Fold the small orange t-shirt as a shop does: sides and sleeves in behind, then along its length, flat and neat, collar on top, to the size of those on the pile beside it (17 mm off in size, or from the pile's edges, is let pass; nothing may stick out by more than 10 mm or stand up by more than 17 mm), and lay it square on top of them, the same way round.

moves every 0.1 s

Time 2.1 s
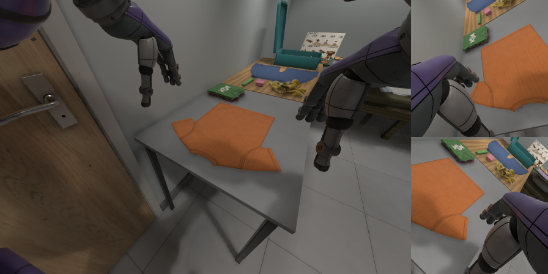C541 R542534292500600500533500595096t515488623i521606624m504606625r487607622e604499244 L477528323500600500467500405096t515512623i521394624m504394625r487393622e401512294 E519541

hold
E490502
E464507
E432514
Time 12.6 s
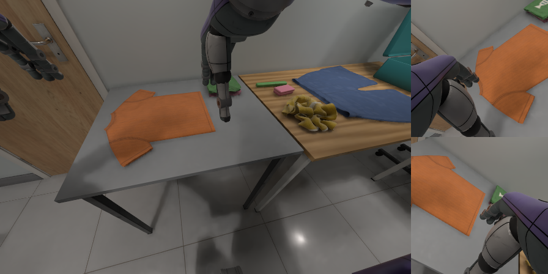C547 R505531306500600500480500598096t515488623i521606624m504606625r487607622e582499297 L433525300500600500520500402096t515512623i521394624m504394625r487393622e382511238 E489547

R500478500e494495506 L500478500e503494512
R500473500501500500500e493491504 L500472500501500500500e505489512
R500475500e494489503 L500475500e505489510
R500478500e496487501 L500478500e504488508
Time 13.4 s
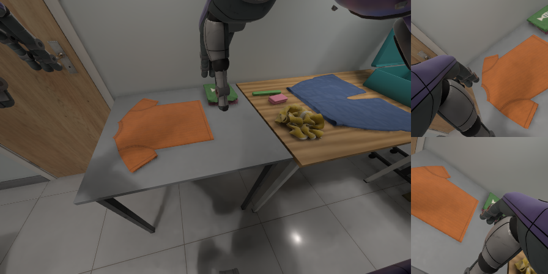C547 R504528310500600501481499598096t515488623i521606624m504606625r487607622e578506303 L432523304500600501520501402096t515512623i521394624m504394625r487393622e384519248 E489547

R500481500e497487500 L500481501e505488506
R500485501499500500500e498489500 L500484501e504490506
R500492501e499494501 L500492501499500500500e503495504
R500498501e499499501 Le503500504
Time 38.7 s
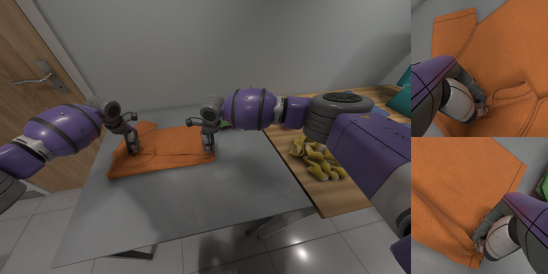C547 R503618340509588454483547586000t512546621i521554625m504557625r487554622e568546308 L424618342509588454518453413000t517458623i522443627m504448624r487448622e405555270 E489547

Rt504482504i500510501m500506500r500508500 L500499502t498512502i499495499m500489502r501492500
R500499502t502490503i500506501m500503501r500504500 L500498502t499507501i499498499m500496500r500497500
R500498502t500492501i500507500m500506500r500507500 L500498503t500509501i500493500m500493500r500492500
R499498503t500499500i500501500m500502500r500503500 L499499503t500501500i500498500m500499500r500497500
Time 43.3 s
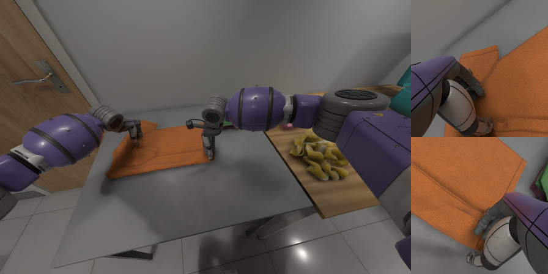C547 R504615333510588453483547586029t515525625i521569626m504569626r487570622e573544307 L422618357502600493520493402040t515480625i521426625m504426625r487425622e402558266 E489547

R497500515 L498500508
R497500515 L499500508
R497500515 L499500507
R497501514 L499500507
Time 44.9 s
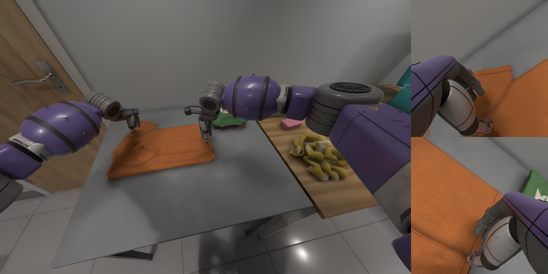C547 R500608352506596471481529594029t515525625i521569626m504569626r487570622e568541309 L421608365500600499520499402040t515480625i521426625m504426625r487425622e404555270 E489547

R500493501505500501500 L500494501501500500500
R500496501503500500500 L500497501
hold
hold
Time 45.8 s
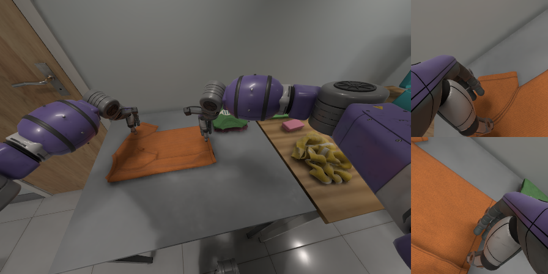C547 R500606353505597475481525595029t515525625i521569626m504569626r487570622e569541312 L421606366500600501520501402040t515481625i521426625m504426625r487425622e403554273 E489547

B546502502
B537502502
B520501501
hold
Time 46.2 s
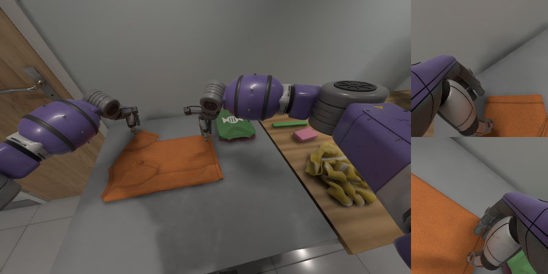C547 R500607352505596474481526595029t515525625i521569626m504569626r487570622e570540307 L421607365500600499520499402040t515481625i521426625m504426625r487425622e404554268 E489547

hold
hold
hold
hold
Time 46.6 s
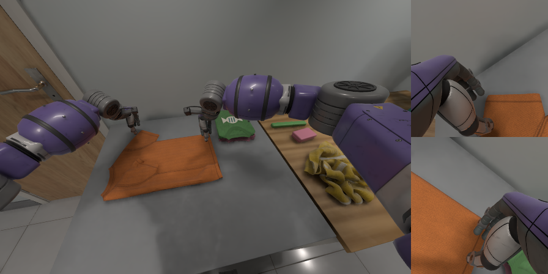C547 R500606352505597475481526595029t515525625i521569626m504569626r487570622e570541309 L421607366500600500520500402040t515481625i521426625m504426625r487425622e404554270 E489547

hold
hold
hold
hold
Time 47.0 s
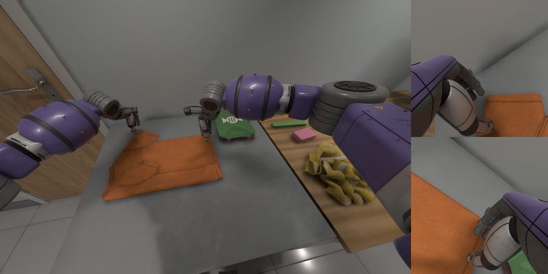C547 R500607352505597475481526595029t515525625i521569626m504569626r487570622e570541308 L421607366500600500520500402040t515481625i521426625m504426625r487425622e404554269 E489547

R500502502501500500500 L500502501
R500504505503500501500 L501504502t500499500r500502500
R500508509506500501500 L502508504i500501500m500502500
R500511512508500502500 L503511505t500497500i500503500m500503500r500503500
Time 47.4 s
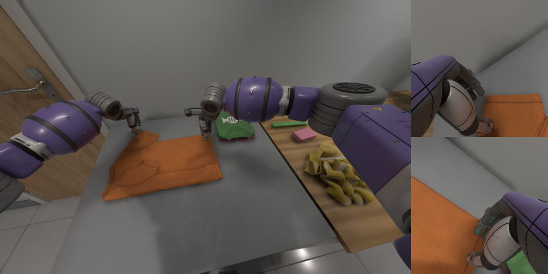C547 R500608355504598479481521596029t515525625i521569626m504569626r487570622e570542308 L421608367500600500520500402039t515480625i521426625m504426625r488427622e405555270 E489547

R500514514509500502500 L503514506t500495499m500501499
R500514515510500502500 L503515506t500498500m500502500r500502500
R500514514510500502500 L503515506500501500500t500497500i500502500
R501514513508501502500 L503513505t500493499i500504499m500503500r500501500
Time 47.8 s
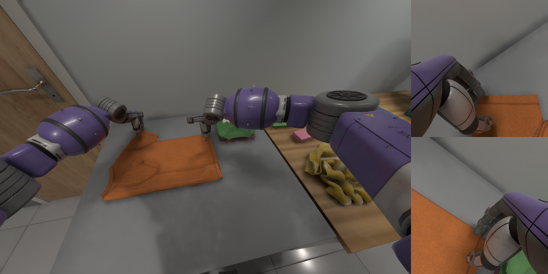C547 R500614361502600493480507598029t515525625i521569626m504569626r487570622e570546307 L422615369500600500519500402033t515477624i521429625m504429625r488429622e409557272 E489547

R500513510506501502500 L502511504t500499500i500501500m500501500
R500510506505500501500 L501510503t500502500m500501500
R500508504 L501508502
R500506502 L501506500
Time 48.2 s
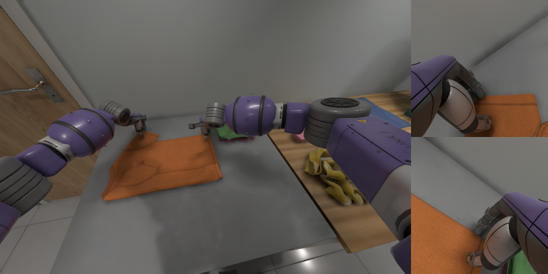C547 R500619365500600500481500598029t515525625i521569626m504569626r487570622e569549307 L423619370500600500519500402030t515476624i521430625m504430625r488429622e412559274 E489547

R500505500 L500505500
R500504500 L500504500
R500504500 L500503500
R500504500 L500503500
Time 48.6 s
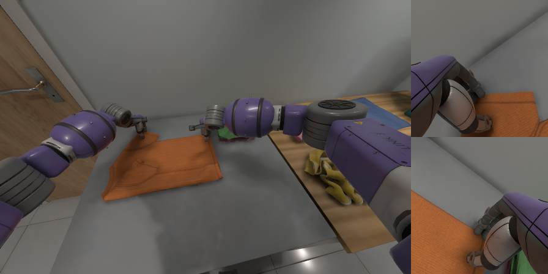C547 R500621365500600500481500598029t515525625i521569626m504569626r487570622e569550307 L423621370500600500519500402031t515476624i521430625m504430625r488429622e413560274 E489547

L500503500
R500503500
L500503500
Rt500500499
hold
Rm501500500
Rt500502500i500498500m500499500r500498500 Lt500498500i500501500m500501500r500502500
R500503499t500506499i500496499m500498499r500494500 L500503499t500494499i500503499r500506500
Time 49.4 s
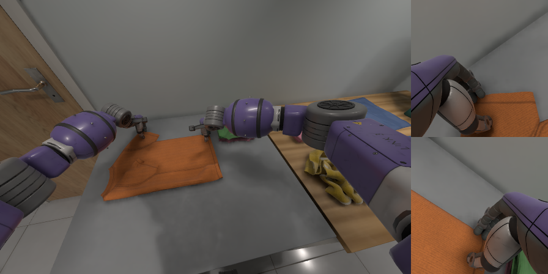C547 R500621365500600500481500598030t515524624i521569625m504569625r487570622e569550307 L423621371500600500519500402031t515476624i521431625m504431625r488429622e413560274 E489547

R501503498t501514497i499492498m500496499 L500503498t501487497i500507498m500504499
R501503497t502523493i499487496m500493498r500495500 L500503497t502478494i500512497m500506498r500504500
R501502498t503526491i499486496m500492498 L500502497t503475491i499514496m500508497r500502500
R501501498t502519492i500488496m500493498r500497500 L500501497t502480492i499512497m500507498r500503500
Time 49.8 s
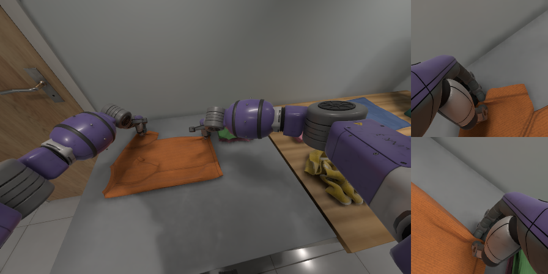C547 R500622364500600500481500598001t516543619i520558623m504561623r487563622e569550306 L423621370500600500519500402002t517456619i521442622m504437623r488436622e412560273 E489547

R501500497t501512495m500495499r500497500 L500501497t501488495i500509498m500506499r500504500
Rt501511496i500490497r500496500 Lt501490496r500504500
R500501498t501510497m500497500r500496500 L500501498i500510497m500504500r500504500
R500501498t501509497m500496500 L501502497t501492497r500504500
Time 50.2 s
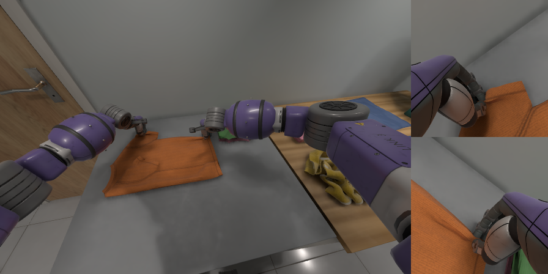C547 R500621363500600500481500598000t517544620i521559624m504559623r487559622e570550306 L423621369500600500519500402000t516454619i521442624m504442622r488440622e411560272 E489547

R500501497i499489497r500497500 L501502497i499509497
R501501497 L500502497t501493498r500503500
Rt501512495i499488496m501495498r500498500 L500502497t501490497i499511497m501503500
R501502498t501513495i500487496r500498500 L500502497t502487494i499513495m501504499
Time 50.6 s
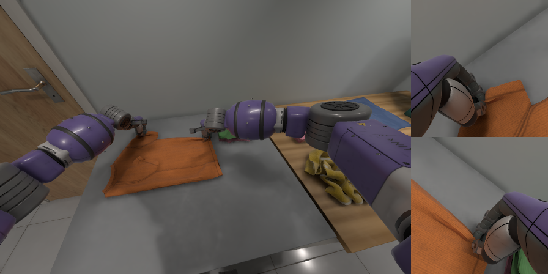C547 R501621362500600500481500598000t516544621i520558624m504557624r487556622e570550306 L424621368500600500519500402000t516454620i521441624m504444623r488444622e410561272 E489547

R500502498t502516493i500485495m501494498 L500502497t502485493i499515495m500505499r500502500
R500502497t502519491i499483494m500493498r500498500 L500502497t502483492i499517494m500506498
R500502497 L500502497t502484492i500516494r500502500
Rt501518492i499484494r500498500 Lt502484493i500516494r500502500
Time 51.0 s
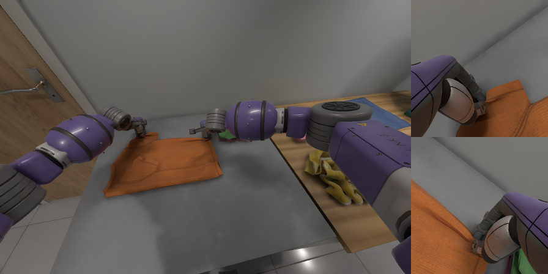C547 R500621361500600500481500598000t516543621i520557625m504555624r487553622e571550306 L424621367500600500519500402000t516454620i520442625m504445624r488446622e409561271 E489547

Rt502516493i500485494 Lt502486494i500515495
Rt501514494i500486495 Lt501488495i499514495m500504499
Rt502521490i500482493m501493497r500499500 L500503500t502481491i499518493m500506498r500501500
Rt502523489i500481492m501492497 Lt502479489i499519492m500506497r500501500
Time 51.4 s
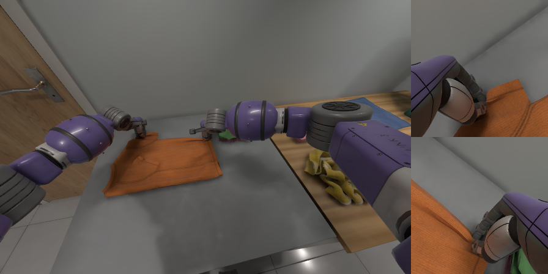C547 R501621361500600500481500598000t517543622i521557625m504555624r487552622e571550306 L424621367500600500519500402000t516454621i520443625m504446624r488448622e409561271 E489547

Lm501507497r500502500
Rt502523488m500492496r500499500 Lt503478489
Rt502523488r500498500
hold
Li501520492
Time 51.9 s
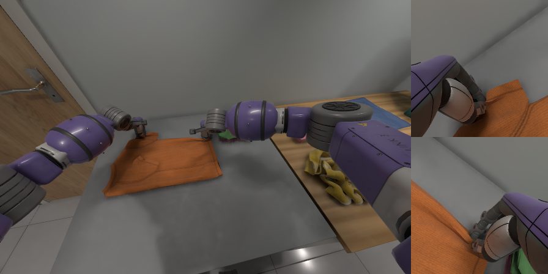C547 R501621361500600500481500598000t517544622i525555625m504554624r487550622e571550306 L424621367500600500519500402000t516454621i519442625m504446624r488449622e409561271 E489547

hold
hold
Lm500506497r500501500
Lt503480489m500505498
hold
